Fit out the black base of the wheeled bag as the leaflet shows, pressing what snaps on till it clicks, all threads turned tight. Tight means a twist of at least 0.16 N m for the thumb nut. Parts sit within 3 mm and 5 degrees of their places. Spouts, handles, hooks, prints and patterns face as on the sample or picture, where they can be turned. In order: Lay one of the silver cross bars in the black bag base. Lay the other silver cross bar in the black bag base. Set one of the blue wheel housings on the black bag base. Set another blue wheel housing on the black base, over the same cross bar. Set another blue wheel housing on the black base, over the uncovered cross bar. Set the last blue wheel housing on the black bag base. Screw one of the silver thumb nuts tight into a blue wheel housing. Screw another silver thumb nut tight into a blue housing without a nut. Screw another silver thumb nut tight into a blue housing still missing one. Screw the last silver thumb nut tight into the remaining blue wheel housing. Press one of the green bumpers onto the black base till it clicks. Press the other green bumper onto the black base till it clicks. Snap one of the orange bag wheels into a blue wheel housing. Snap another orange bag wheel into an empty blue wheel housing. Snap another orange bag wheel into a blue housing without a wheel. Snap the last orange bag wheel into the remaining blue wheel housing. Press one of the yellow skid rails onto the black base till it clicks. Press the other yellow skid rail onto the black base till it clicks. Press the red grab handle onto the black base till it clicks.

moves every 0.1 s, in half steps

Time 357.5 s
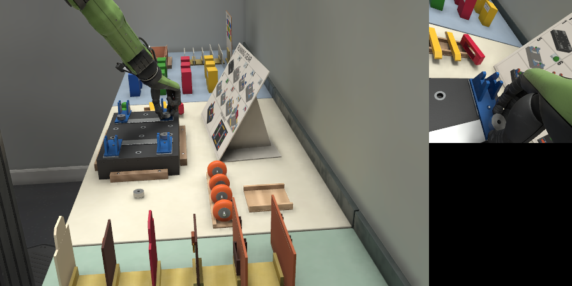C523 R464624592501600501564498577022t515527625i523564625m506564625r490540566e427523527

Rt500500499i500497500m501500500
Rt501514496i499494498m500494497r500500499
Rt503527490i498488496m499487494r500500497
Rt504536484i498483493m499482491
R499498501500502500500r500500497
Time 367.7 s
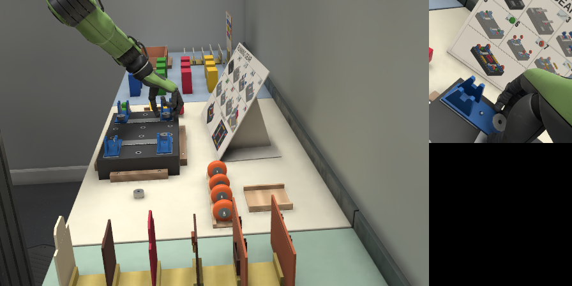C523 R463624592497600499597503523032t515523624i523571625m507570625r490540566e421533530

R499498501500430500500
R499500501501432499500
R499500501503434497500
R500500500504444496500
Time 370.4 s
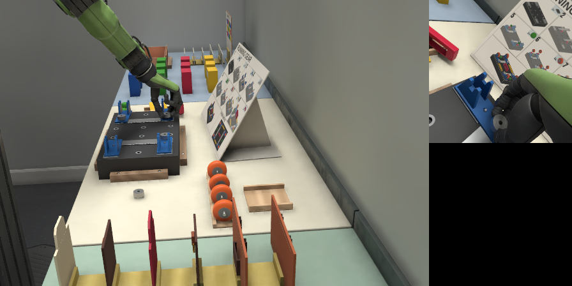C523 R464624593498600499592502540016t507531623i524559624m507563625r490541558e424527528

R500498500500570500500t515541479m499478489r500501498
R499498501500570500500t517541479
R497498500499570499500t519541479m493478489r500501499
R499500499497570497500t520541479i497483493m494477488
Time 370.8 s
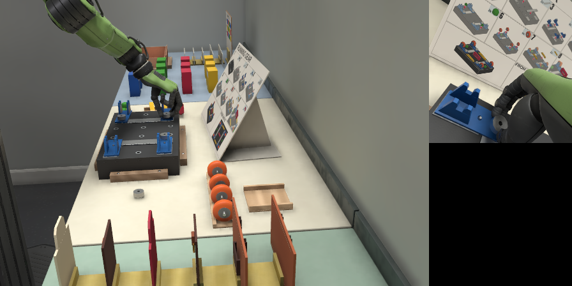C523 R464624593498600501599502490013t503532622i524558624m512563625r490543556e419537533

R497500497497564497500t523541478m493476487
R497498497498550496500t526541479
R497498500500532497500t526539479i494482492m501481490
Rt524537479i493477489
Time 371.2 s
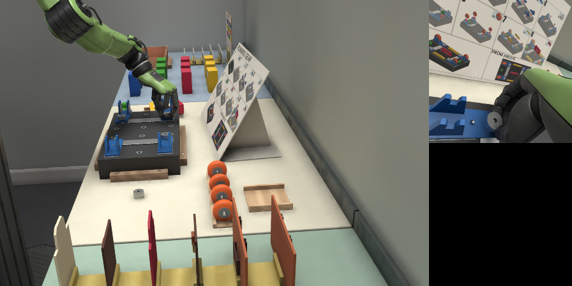C523 R464624590500600499591500458008t509536622i524562625m509556623r490543556e416544539

hold
Rt509535481i498479491m497492495
R506498520t507534482m498497499
Rt504518493i498489496m499499499
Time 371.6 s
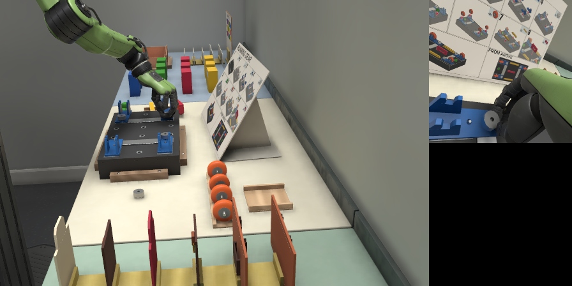C523 R464624589500600498591499457000t509542620i525560625m506551620r490543556e416544539

R503496523t503495502i498500500m501497499
Rt504493502i499503501m502498499
Rt504493501i499504500m501500499
R502498518t505493501i499504500m501503500
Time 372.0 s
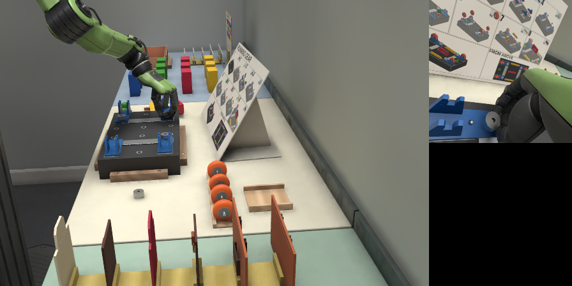C523 R464624590500600499591499458008t508534622i523564625m507550619r490543556e416544539

Rt506489502i499508500m502512502r500499502
Rt506489502i500509500m502519505r500499505
Rt505490502i500504500m500524507r500498506
Rt502496501i501500500m500525508r500499506
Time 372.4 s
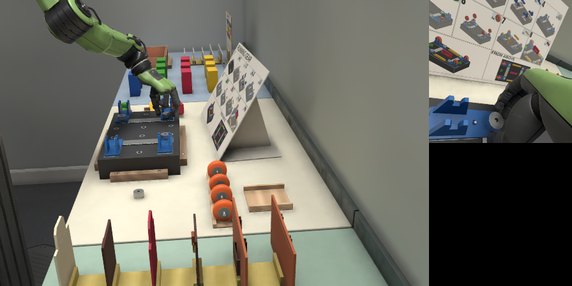C523 R464623592501600500591500459034t515522624i523572625m508570624r490541562e416544539

Rt500500501m499513504r500499505
Rt499502500m499498501
R497500494m499493500
R496498496500500500500m499494499
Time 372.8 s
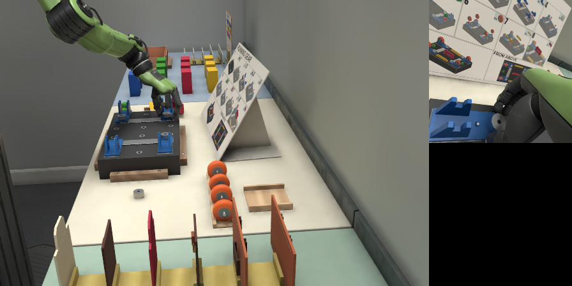C523 R464624592500600500591500459033t515524624i524571626m506572626r490540566e416544540

hold
hold
R501500501
R501500501
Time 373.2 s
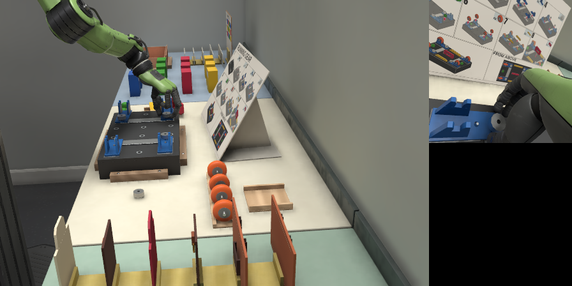C523 R464624592500600500591500459032t515524624i524571626m506571625r490540566e416544540

R501500501
hold
hold
R500486500500500497500t500499500i500501500m500501500
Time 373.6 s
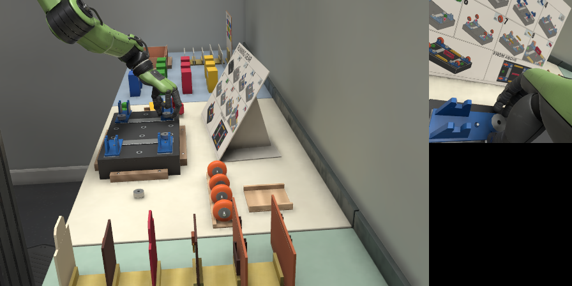C523 R464624593500600500591500459032t515524624i524571626m506571625r490540566e416544540

R504470496500498494500
R519458474500494489500
R535452451498488484500
R546454439498480484500
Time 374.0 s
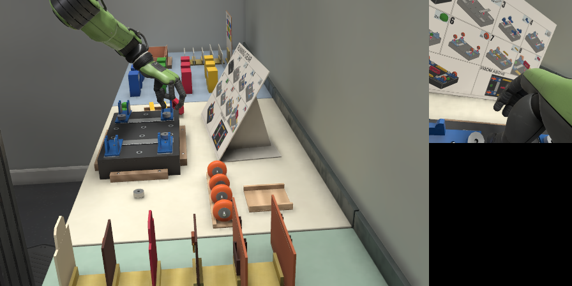C523 R470614586510600499593491465034t515523624i524571626m506571625r490540566e422535534

R547456442501474487500
R531466458503478494500
R515480478501484499500
R503492494500492500500
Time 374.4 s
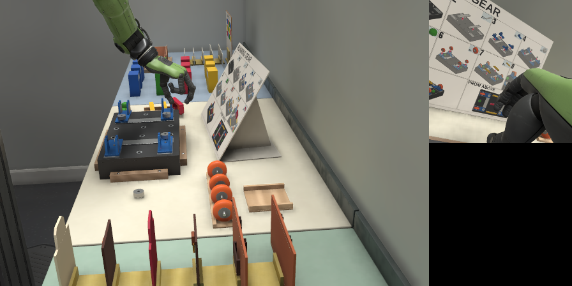C523 R476608578513599502597488479034t515523624i524571626m506572625r490540566e435514529

R499498499
R499500499500500500500
hold
B500500499
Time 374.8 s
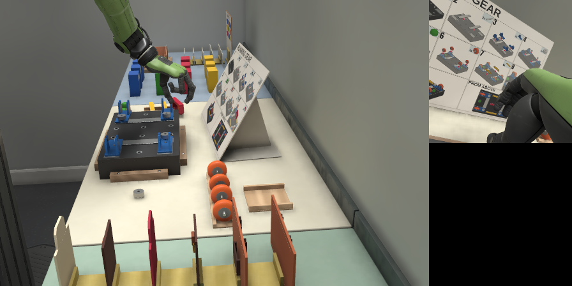C523 R476608578513599502597488479034t515523624i524571626m506572625r490540566e435513529

B500500489
B500500471
R500500497 B500500455
R500500494 B500500449
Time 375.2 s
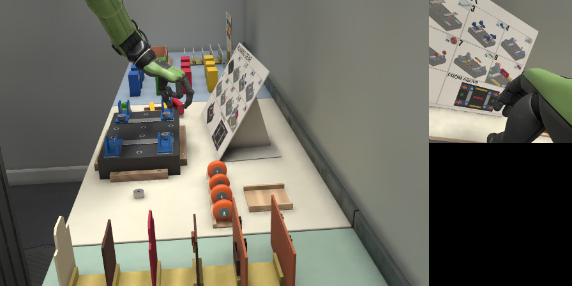C523 R475609564513599501595488470034t515523624i524571626m506572625r490540566e432513522

B500500455
B500500471
R499498504 B498500490
R500498507 B491500502
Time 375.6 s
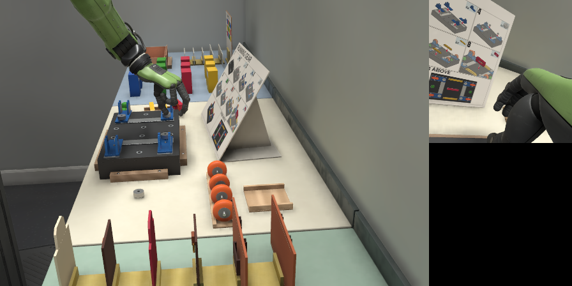C523 R474608553513599500592488463034t515523624i524571626m506572625r490540566e426513512

B479500508
B466500512
B454499515
B446499517
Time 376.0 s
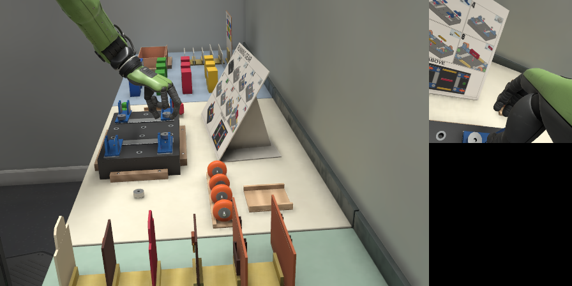C523 R467608545513599501593488467034t515523624i524571626m506572625r490540566e421513503

B440499517
B436499518
B435499519
B437499518
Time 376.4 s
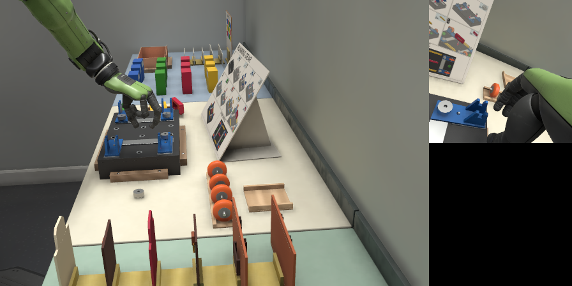C523 R457608530513599501595488471034t515523624i524571626m506572625r490540566e412513485

B441499517
B447499515
B457499512
B468499508
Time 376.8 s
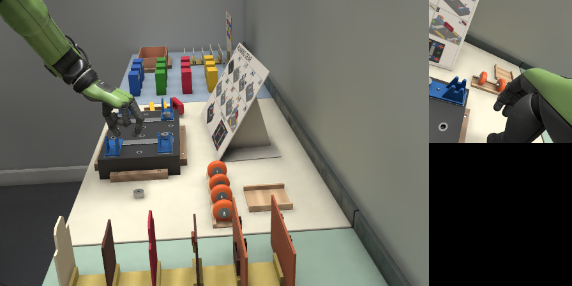C523 R447608515513599502596488476034t515523624i524571626m506572625r490540566e406513469

B480500505
hold
hold
R502502504 B500500500
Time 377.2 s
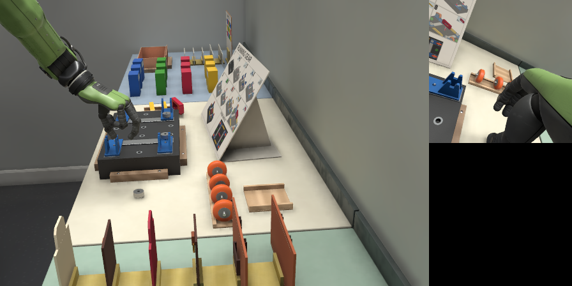C523 R446608513513599502596488476034t515523624i524571626m506572625r490540566e404513465

R507510495499498501500
R513522482499494504500
R527542467498486509500
R537560458498480511500
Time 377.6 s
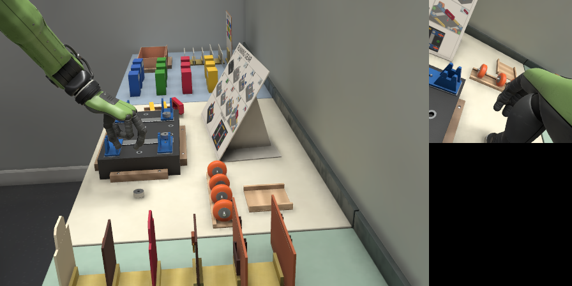C523 R450615508509600501598492484034t515523624i524571626m506572625r490540566e402515464

R537568450498480511500
R530566449498482509500
R517552467497488506500
R505536488
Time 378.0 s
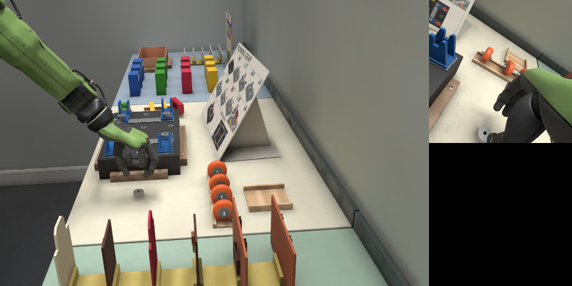C523 R454628499502600500600498495034t515523624i524571626m506572625r490540566e396524464

R501518501
hold
R500500503
hold
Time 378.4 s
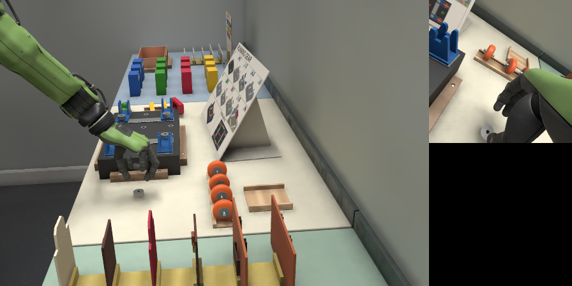C523 R454630500502600500600498494034t515523624i524571626m506572625r490540566e395527465

hold
hold
R500498500
hold
hold
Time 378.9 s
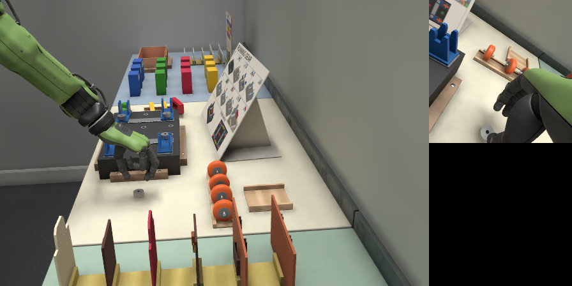C523 R454630500502600500600498494034t515523624i524571626m506572625r490540566e395527465

hold
R499508499500496500500
R498518496500494503500
R501528496
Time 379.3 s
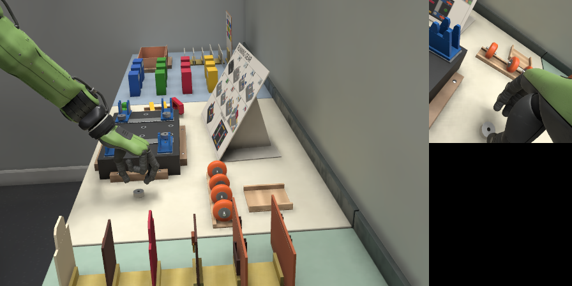C523 R454632499501600500600499497034t515523624i524571626m506572625r490540566e394528465

R503534497
R500534500499502501500
R499528501
R499520501500504500500
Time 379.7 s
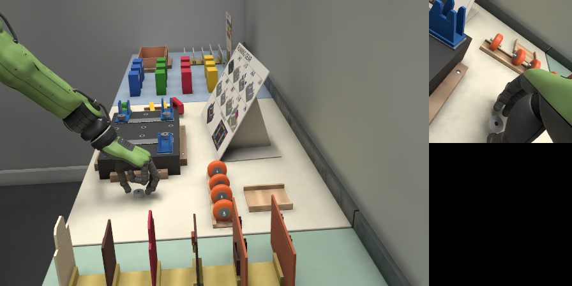C523 R454639499500600500600500496034t515523624i524571626m506572625r490540566e390535469

R500516500
hold
R500502500500500500500
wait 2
Rt500505500i500494500m500495500
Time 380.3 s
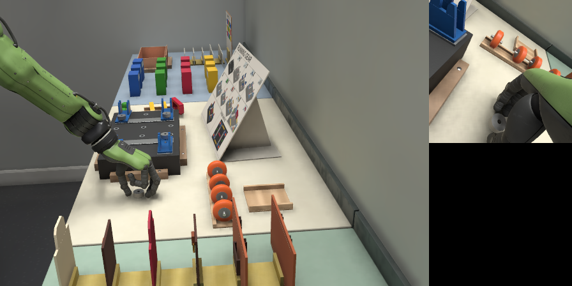C523 R454640499500600500600500495033t515523624i524571626m506571625r490540566e389538471

hold
Rt500505500i500494500m500495500
Rt500504500i500494500m500495500
Rt500504500i500494500m500495500
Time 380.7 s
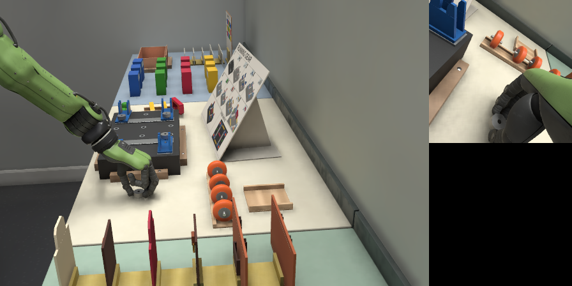C523 R454640499500600500600500495022t515528624i524564626m506565625r490540566e389538471

Rt500499500i500499500m500495500
Rt501503499i499498499m500499499
Rt501508498i499496499m500499499r500500499
Rt501510498m500499499r500500497
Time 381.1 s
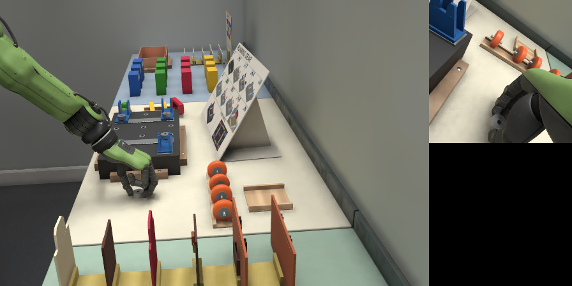C523 R454640499500600500600500495019t515529624i524563626m506563625r490540565e389538471

Rt500508498m500498499
Ri499495498m500497499r500500497
Ri499494498r500500497
Rt501508498
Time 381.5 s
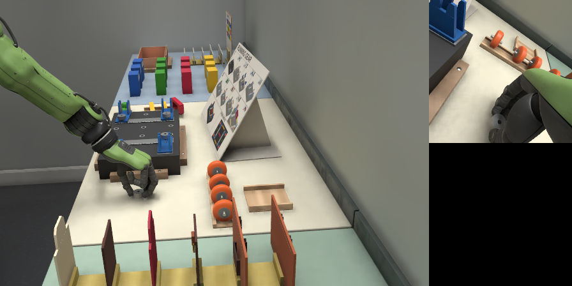C523 R454640499500600500600500495019t515529624i524562626m506563625r490540560e389538471

Rr500500497
hold
R500492500t501509498m500496499r500501498
R500476500r500501498
R507452504500496497500
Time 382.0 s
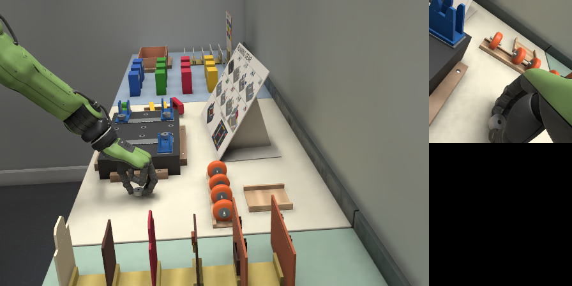C523 R454638499501600500600499495019t515529624i524562626m506563625r490541558e390536469

R516426512500492494500r500501499
R514412529500486494500t501510498r500501499
R502408545498480496500m500496498r500501499
R483418558497478500500i499494498r500501499
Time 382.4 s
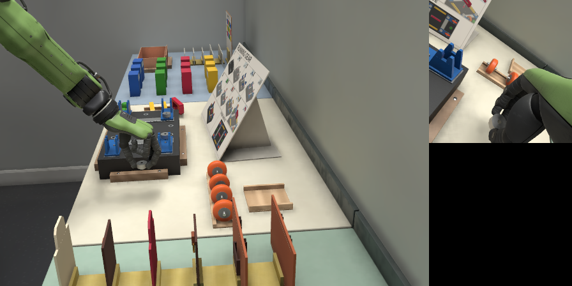C523 R457621504504600500600496505018t515529624i524562626m506563625r490542556e401518465

R461432562497476506500
R453452552498480509500
R459472533499486507500
R474488517499492504500
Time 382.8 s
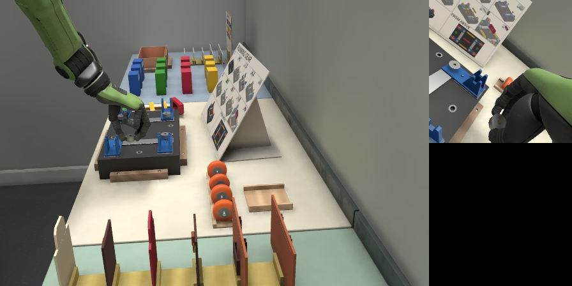C523 R449610516500600498598500519018t515529625i524562625m506563625r490543556e412502471

R488496505
hold
hold
hold
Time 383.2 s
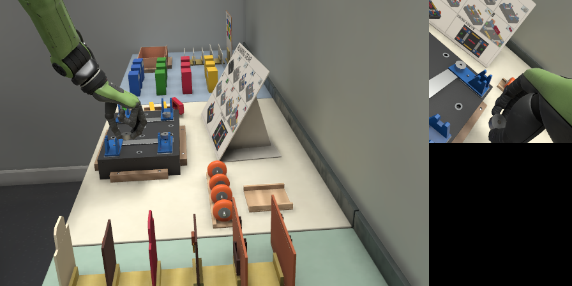C523 R447610516499600498598501520018t515529625i524562625m506563625r490543556e413501471

B500500505
B500500519
B500500535
R500498503 B500500542
